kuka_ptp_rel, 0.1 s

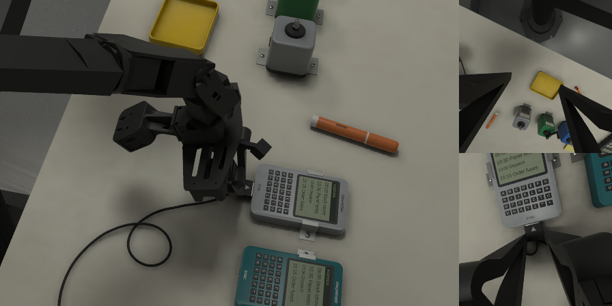R joints 39 40 83 -19 44 -124, 510 -163 800, 34 -1 -94, -9 -100 -2, 23. L joints 55 30 62 2 87 57, 343 56 973, -3 -2 -100, -4 100 -2, 66. Camera 458 -576 1448, 5 57 -82, 99 4 9

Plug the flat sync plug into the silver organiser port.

R: PTP_REL {A1 -0.13, A2 0.00, A3 0.00, A4 0.00, A5 -0.32, A6 0.00}
R: GRIP(12.7)
